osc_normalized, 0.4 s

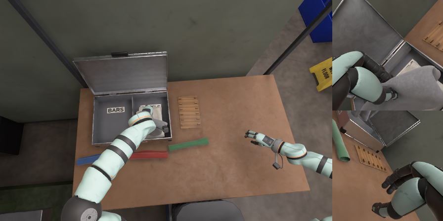R 456 -240 962, 24 24 -94, 67 66 34, 28, tips 13 19 104, 18 60 105, 3 59 105. L 550 237 1104, -10 0 -99, -99 3 10, 2, tips 7 -27 105, 18 -40 105, 2 -44 106. Base. Camera 296 191 1891, 34 -3 -94, -8 -100 0

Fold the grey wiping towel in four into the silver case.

[0.000, 0.000, 0.000, 0.000, 0.000, 0.000, 0.30, 0.000, 0.000, 0.000, 0.000, 0.000, 0.000, 0.000, 0.000, 0.000, 0.031, 0.041, -0.006, 0.003, 0.004, 0.057, 1.00, 0.000, 0.000, 0.000, -0.002, 0.006, -0.002, 0.000, 0.000, 0.000, 0.000, 0.000, 0.000]
